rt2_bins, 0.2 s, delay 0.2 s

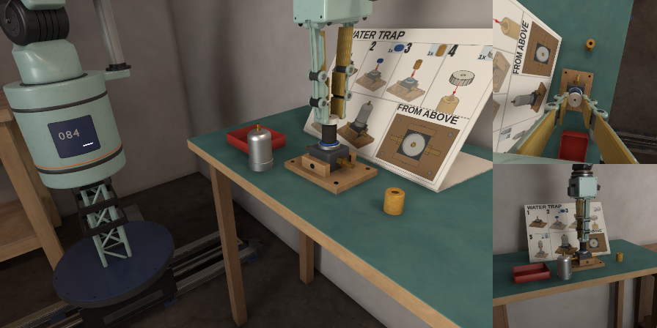R 801 442 141, 0 0 -100, 2 -100 0, 34. Camera 1244 -16 330, -78 45 -43, 53 84 -9

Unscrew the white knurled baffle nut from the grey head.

0 128 128 128 128 128 130 255
